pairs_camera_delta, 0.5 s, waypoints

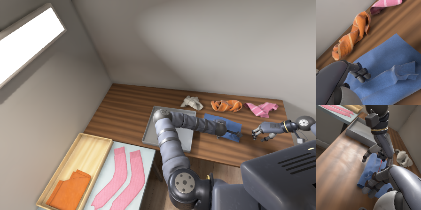R 579 193 890, -9 68 73, -92 -35 21, 24, tips 15 28 124, 24 66 125, 7 67 125, -10 41 66, -21 39 59. L 405 173 1018, 13 61 78, -41 75 -52, 76, tips 15 -2 124, 23 -93 125, 6 -93 125, -10 -40 66, -22 -39 60. Base. Camera 972, -14 -61 -78

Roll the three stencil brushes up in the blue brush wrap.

R: grip=-1 thumb thumb_x=+0 thumb_y=+1 thumb_z=+0 index index_x=+0 index_y=+0 index_z=+0 middle middle_x=+0 middle_y=+0 middle_z=+0 ring ring_x=+0 ring_y=+0 ring_z=+0 little little_x=+0 little_y=+0 little_z=+0 | L: position x=+0 y=+0 z=+0 grip=-14 thumb thumb_x=+1 thumb_y=-12 thumb_z=+0 index index_x=+0 index_y=+6 index_z=+0 middle middle_x=+0 middle_y=+6 middle_z=+0 ring ring_x=+0 ring_y=+0 ring_z=-1 little little_x=+1 little_y=+0 little_z=-1 | base forward=+0 left=+0 turn_left=+0.0
